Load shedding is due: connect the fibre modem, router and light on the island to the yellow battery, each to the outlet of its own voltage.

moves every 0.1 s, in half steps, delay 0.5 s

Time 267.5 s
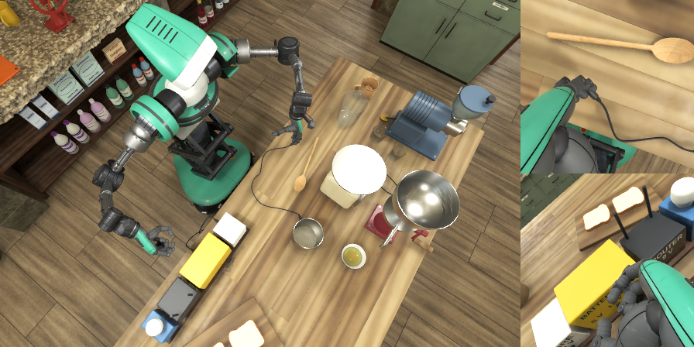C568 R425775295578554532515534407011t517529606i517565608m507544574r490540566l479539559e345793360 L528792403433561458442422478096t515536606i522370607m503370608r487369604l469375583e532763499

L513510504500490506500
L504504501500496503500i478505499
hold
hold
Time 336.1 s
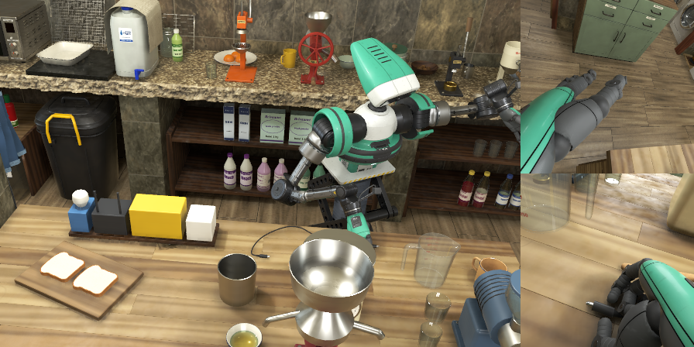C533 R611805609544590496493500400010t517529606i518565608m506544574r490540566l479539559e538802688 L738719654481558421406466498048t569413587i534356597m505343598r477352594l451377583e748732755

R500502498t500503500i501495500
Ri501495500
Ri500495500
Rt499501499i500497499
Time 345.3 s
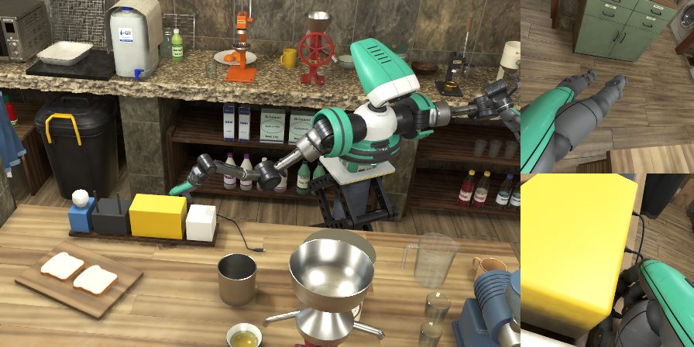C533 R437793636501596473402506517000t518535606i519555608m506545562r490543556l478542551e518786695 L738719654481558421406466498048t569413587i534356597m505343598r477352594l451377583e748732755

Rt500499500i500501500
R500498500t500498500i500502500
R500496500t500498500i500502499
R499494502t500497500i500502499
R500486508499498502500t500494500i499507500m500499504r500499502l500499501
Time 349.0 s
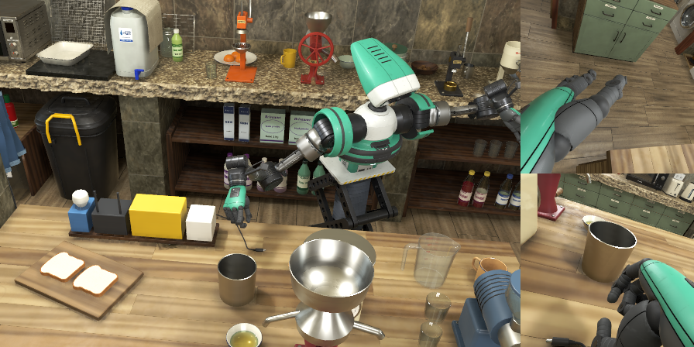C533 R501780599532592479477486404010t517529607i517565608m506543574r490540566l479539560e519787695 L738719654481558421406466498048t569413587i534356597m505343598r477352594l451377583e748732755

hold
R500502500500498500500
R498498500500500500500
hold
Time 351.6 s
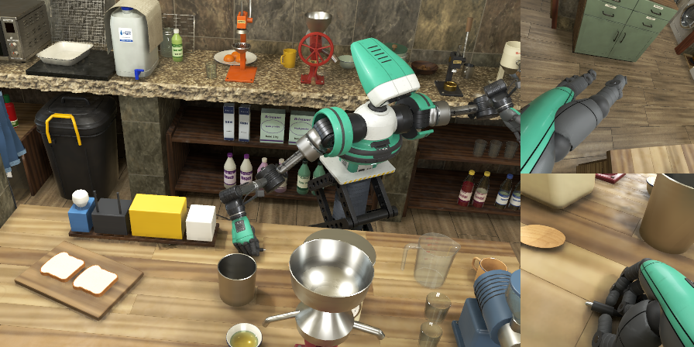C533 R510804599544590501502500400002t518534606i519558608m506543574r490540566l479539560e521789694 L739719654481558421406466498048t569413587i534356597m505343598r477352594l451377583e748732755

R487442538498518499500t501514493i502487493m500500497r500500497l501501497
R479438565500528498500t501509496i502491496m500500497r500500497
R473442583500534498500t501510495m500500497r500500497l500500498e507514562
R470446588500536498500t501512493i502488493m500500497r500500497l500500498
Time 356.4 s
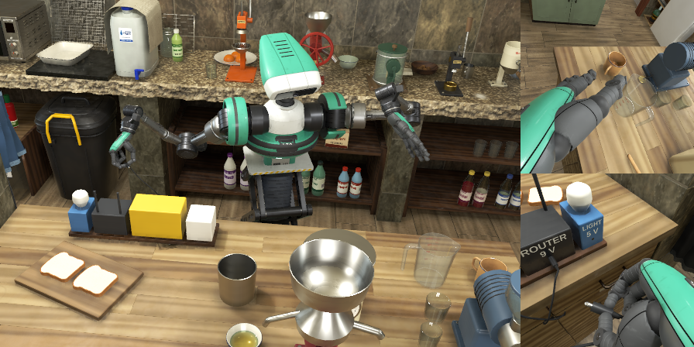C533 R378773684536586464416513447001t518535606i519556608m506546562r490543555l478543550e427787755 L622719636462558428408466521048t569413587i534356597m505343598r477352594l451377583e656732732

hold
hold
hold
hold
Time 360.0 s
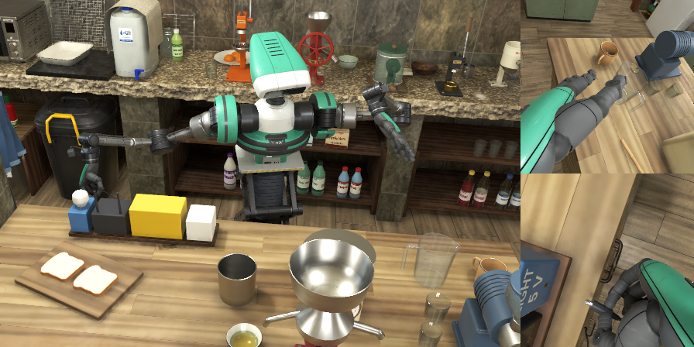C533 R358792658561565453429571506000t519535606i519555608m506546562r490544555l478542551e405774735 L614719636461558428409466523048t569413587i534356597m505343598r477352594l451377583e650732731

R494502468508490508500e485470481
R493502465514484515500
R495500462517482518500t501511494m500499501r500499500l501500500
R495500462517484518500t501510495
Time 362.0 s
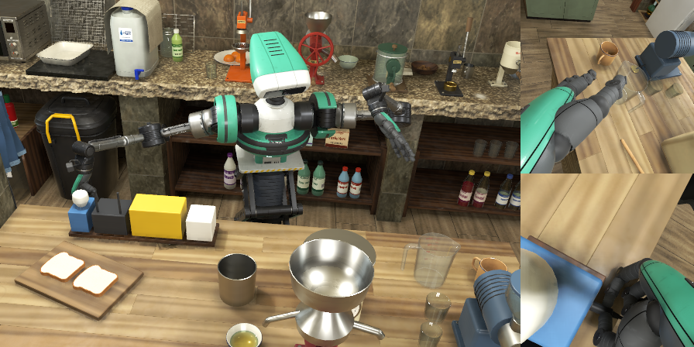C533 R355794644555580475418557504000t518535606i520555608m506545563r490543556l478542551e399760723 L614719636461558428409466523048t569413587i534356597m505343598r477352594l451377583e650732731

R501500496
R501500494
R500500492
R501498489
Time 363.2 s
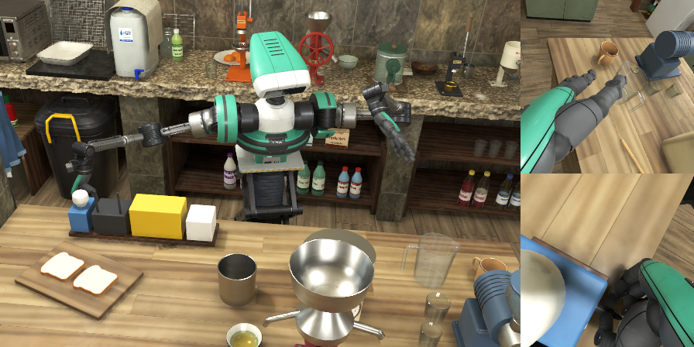C533 R356794643555580475418557504000t518536606i519555608m506545563r490543556l478542551e399759722 L614719636461558428409466523048t569413587i534356597m505343598r477352594l451377583e650732731

R501498494
R500498498
R500498502
R501498504
R501498504
Rt503518489i505482486
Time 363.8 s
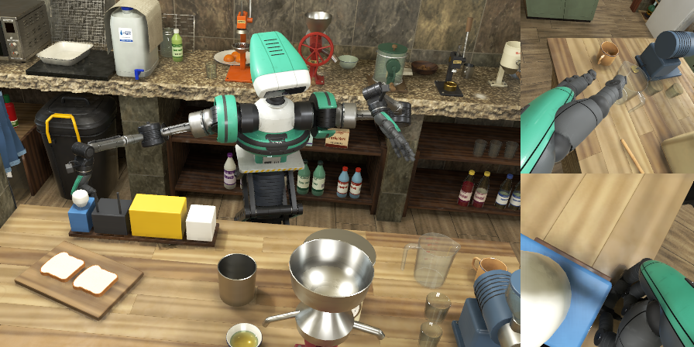C533 R356794643555580475418557504000t518536606i519555608m506545563r490543556l478542551e399759722 L614719636461558428409466523048t569413587i534356597m505343598r477352594l451377583e650732731

Rt502514493i503486490m500501499r499501499l500500499
Rt501510495i502489493
Rt501508496i502490494
Rt500504498i500494496
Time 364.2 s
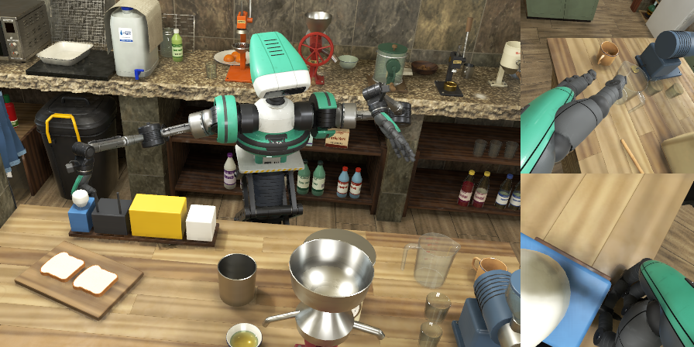C533 R356794643555580475418557503000t519536606i519555608m506545563r490543556l478542551e399759723 L614719635461558428409466522048t569413587i534356597m505343598r477352594l451377583e650732731

R501498498t499500500i497498499m500499501r501499501l500500501
R500498500t500499500i500501500
Rt500499500
R498496500t500498499i499502499
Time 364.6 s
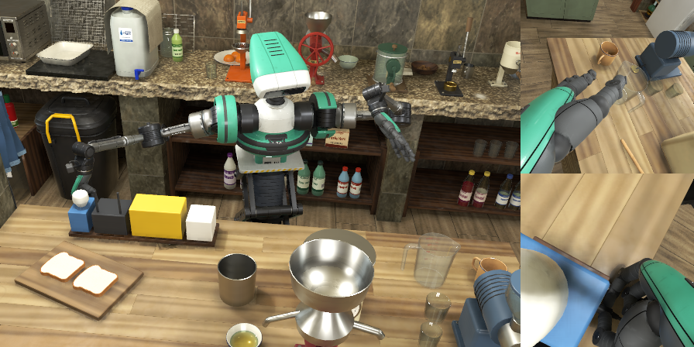C533 R356794643555580475418557504001t520535607i522556609m506546562r489544555l478542550e399759723 L614719635461558428409466523048t569413587i534356597m505343598r477352594l451377583e650732731

R496496501t500497501i499503499
R492488510500500498500t499493500i498508499m500499505r499500503l501498502
R488476526497500497500t499496500m500499506r500499504l501499503
R487460547492498494500t499499499m500500507r500498507l501499504
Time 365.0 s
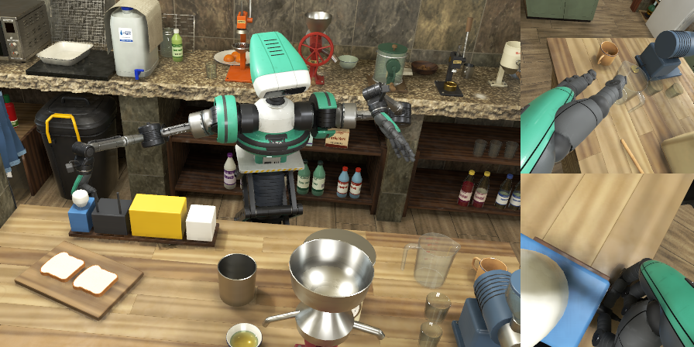C533 R356794643555580475418557504003t519534607i519557609m506545563r490543556l477542551e399759723 L614719636461558428409466523048t569413587i534356597m505343598r477352594l451377583e650732731

R492448568485498489500i500501500m500500506l500499503
R500442582479498489500t499501500m500500505r499500503l501498503e510534547
R508440589479500491500r500500502l501498503e513534554
R514440589481500497500m500500502r500500502e514524565
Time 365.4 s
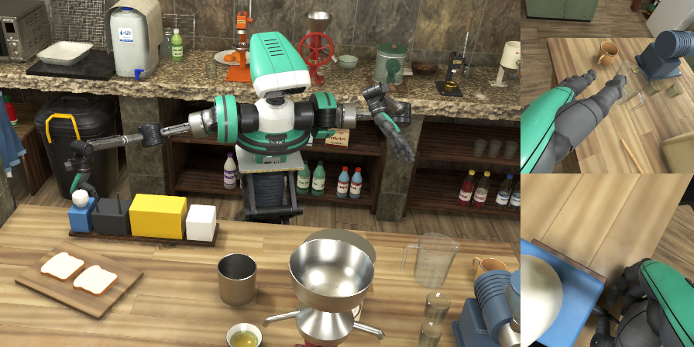C533 R354790647556579474419559503011t518528607i517565608m506544568r490542559l478541553e399759723 L614719635461558428409466523048t569413587i534356597m505343598r477352594l451377583e650732731

R518442588482502500500l500500502e515512577
R518440588483502506500r500500502e517500586
R518438588486502510500r500499501e520490588
R517448576489502513500l500501501e520492573
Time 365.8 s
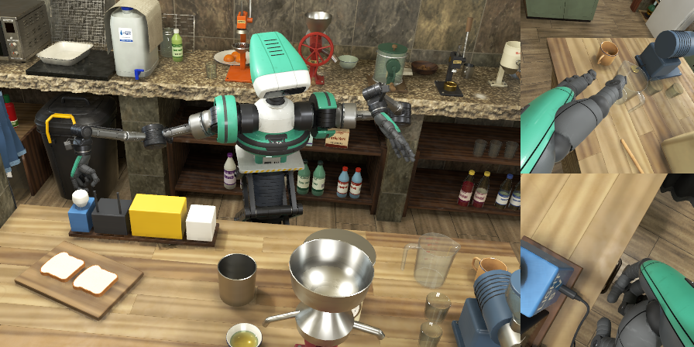C533 R354779661561571465423563495010t517529606i518565608m506544573r490541564l479539557e401766732 L614719636461558428409466523048t569413587i534356597m505343598r477352594l451377583e650732731

R513462554492502510500e518490557
R509478529497500505500e510490533
hold
R500500502500498500500
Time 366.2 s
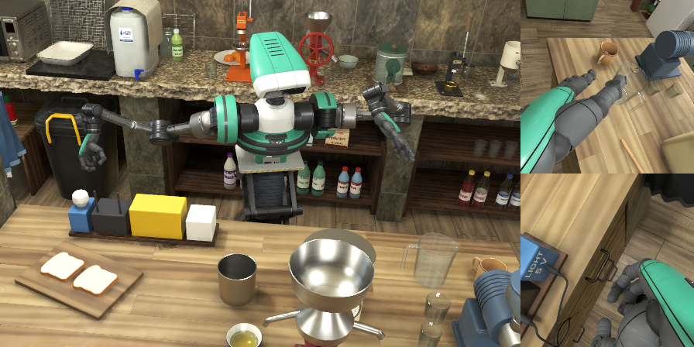C533 R358767679557569455420558488010t517529607i518565608m506544574r490541566l479539559e405767749 L614719636461558428409466523048t569413587i534356597m505343598r477352594l451377583e650732731

hold
hold
hold
hold
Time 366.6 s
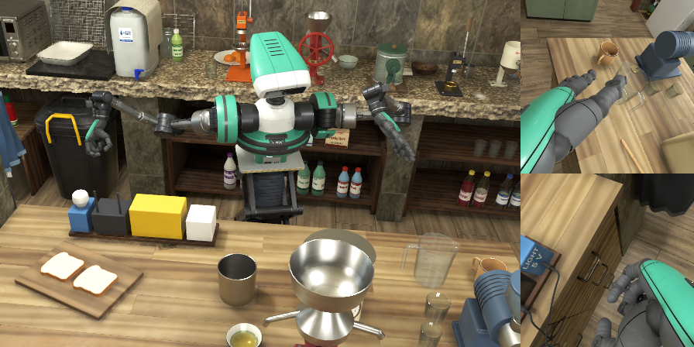C533 R360761686553570452417554487010t517529607i518565608m507544574r490540566l478539559e407765757 L614719636461558428409466523048t569413587i534356597m505343598r477352594l451377583e650732731

hold
hold
hold
hold
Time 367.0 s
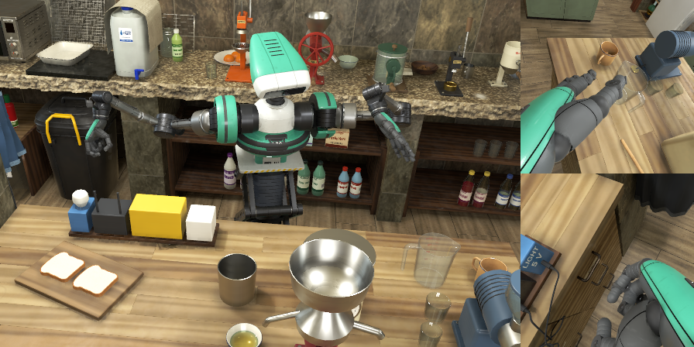C533 R360761686553570453417554487010t517529607i518565608m507544574r490540566l479539559e407765757 L614719636461558428409466523048t569413587i534356597m505343598r477352594l451377583e650732731

hold
hold
hold
hold
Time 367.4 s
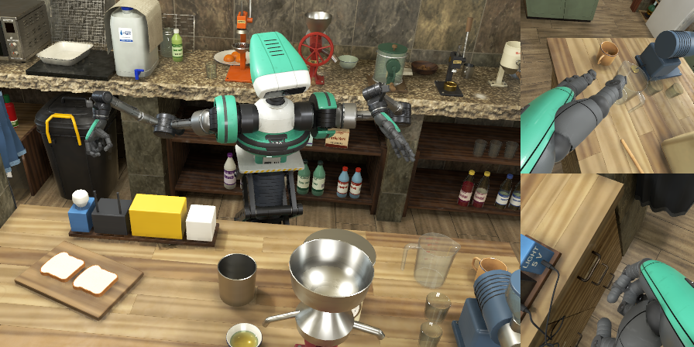C533 R360761686553570453417554487010t517529607i518565608m507544574r490540566l479539559e407765757 L614719636461558428409466523048t569413587i534356597m505343598r477352594l451377583e650732731

done
